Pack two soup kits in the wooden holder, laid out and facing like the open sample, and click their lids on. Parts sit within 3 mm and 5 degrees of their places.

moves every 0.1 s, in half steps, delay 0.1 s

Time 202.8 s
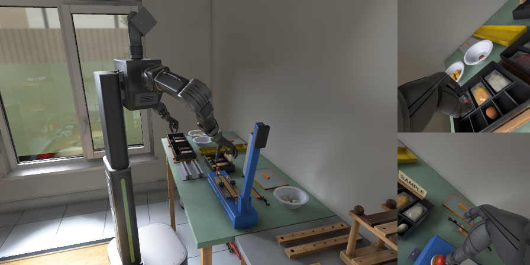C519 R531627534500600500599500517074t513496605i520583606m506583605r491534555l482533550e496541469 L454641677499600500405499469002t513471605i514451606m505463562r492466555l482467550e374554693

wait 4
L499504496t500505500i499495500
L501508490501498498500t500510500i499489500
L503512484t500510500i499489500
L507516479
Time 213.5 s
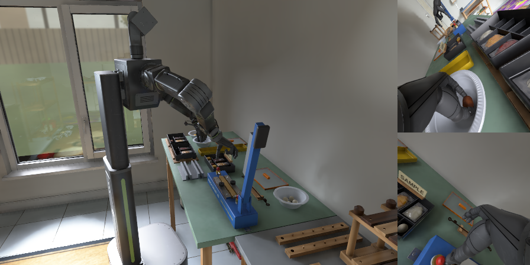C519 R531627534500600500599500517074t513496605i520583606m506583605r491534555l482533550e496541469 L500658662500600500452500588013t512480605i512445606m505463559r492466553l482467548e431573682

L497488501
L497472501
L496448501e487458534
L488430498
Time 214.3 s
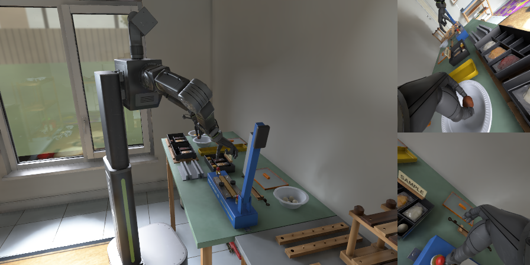C519 R531628534500600500599500517074t513496605i520583606m506583605r491534555l482533550e496541469 L496644662501600501452500587013t512479605i512445606m505463559r492466552l482467547e424563691

L376470480e402454535
L370486478497498501500e401458526
L368496477
L373500477
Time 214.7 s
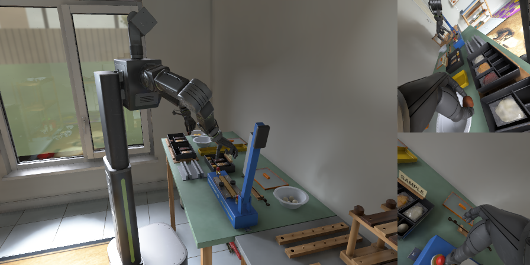C519 R531627534500600500599500517074t513496605i520583606m506583605r491534555l482533550e496541469 L478637659501600501451500587013t512479605i512445606m505463559r492466552l482467547e408555697

L383504478
L401506482
L429516487
L456522492
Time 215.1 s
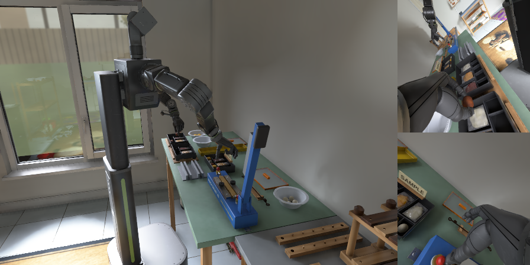C519 R531627534500600500599500517074t513496605i520583606m506583605r491534555l482533550e496541469 L459637656501600500450500587013t512479605i512445606m505463559r492466552l482467547e394551698

L478520497
hold
hold
hold
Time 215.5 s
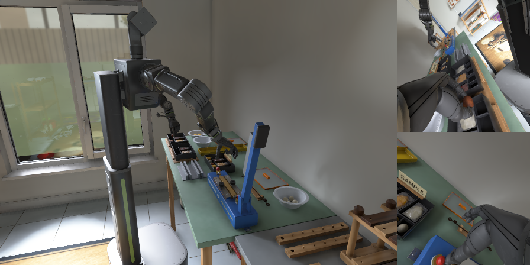C519 R531627534500600500599500517074t513496605i520583606m506583605r491534555l482533550e496541469 L454640655500600500451500587013t512479605i512445606m505463559r492466552l482467547e391551698

L498502499
hold
hold
hold
L501502498
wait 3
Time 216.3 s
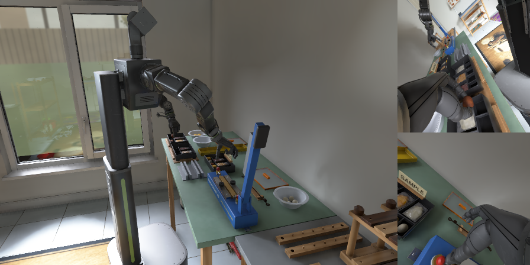C519 R531627534500600500599500517074t513496605i520583606m506583605r491534555l482533550e496541469 L454640655500600500451500587013t512479605i512445606m505463559r492466552l482467547e391551698

B500499500
B498492500
B494479501
B490463501
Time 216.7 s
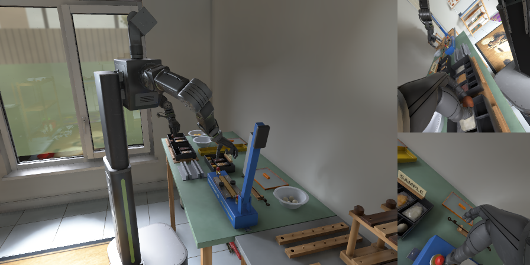C519 R531627533500600499599500517074t513496605i520583606m506583605r491534555l482533550e496541468 L454640654500600499451501587013t512479605i512445606m505463559r492466552l482467547e391551697

B487452501
B486446501
B486446501
B487452501
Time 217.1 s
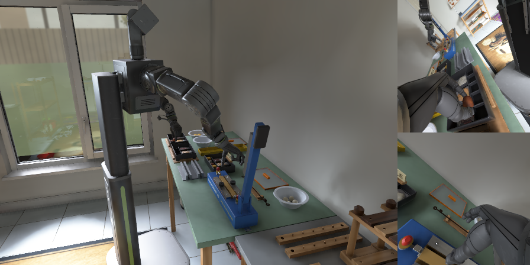C519 R537628512500600500599500517074t513496605i520583606m506583605r491534555l482533550e501541451 L459640632500600500450500587013t512479605i512445606m505463559r492466552l482467547e396551679

L497506508500498500500 B490464501
B494479501
hold
L495504509
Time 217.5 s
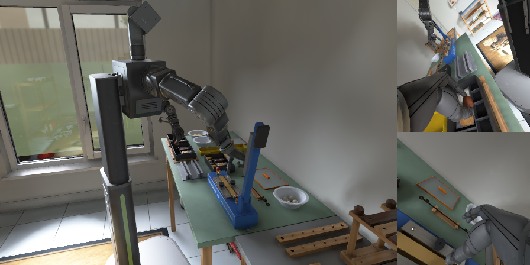C519 R541628499500600500598500517074t513496605i520583606m506583605r491534555l482533550e506541435 L463640619500600501449499586013t512479605i512445606m505463559r492466552l482467547e399552663

hold
hold
hold
hold
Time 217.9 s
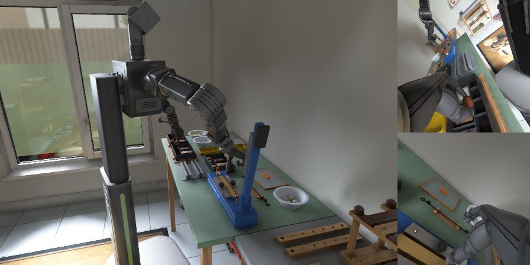C519 R540627501500600500598500518074t513496605i520583606m506583605r491534555l482533550e505541435 L462640621500600500449500586013t512479605i512445606m505463559r492466552l482467547e399551663

hold
hold
hold
hold
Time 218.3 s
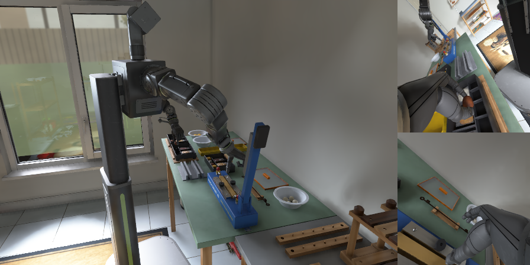C519 R540627500500600500598500517074t513496605i520583606m506583605r491534555l482533550e505541435 L462640620500600500449500586013t512479605i512445606m505463559r492466552l482467547e399551663

hold
hold
hold
hold
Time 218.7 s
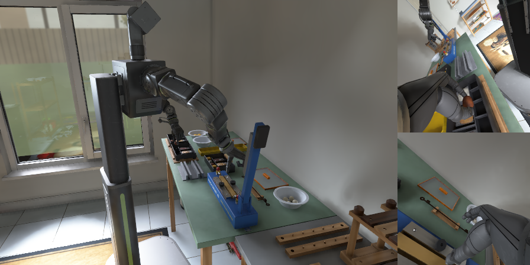C519 R540627500500600500598500517074t513496605i520583606m506583605r491534555l482533550e505541435 L462640620500600500449500586013t512479605i512445606m505463559r492466552l482467547e399551663

hold
L499516497
L499532496
L502554494
L502564494
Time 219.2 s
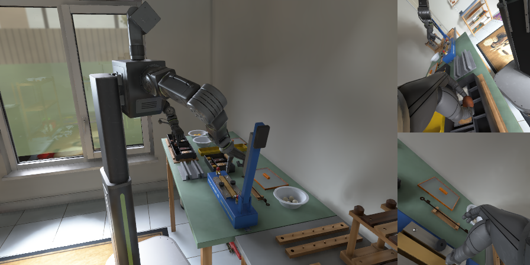C519 R540627500500600500598500517074t513496605i520583606m506583605r491534555l482533550e505541435 L462643620500600500449500586013t512479605i512445606m505463559r492466552l482467547e400552663

L501562496
L499550497
L498532499
hold
